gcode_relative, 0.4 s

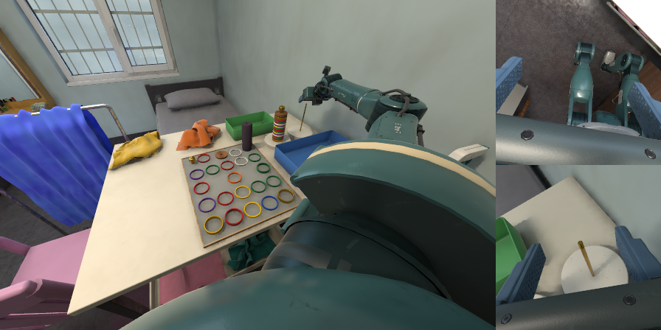R 386 -882 203, 55 -62 -56, -75 -67 0, 73. L 351 225 343, 0 0 -100, 0 -100 0, 110. Base. Head -50 41. Camera 84 -64 489, 49 -58 -65, -76 -65 0

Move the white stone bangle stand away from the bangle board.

T1 G91 G1 X12.2 Y-12.7 Z-39.2 A-0.6 B0.0 C0.1 S26.4
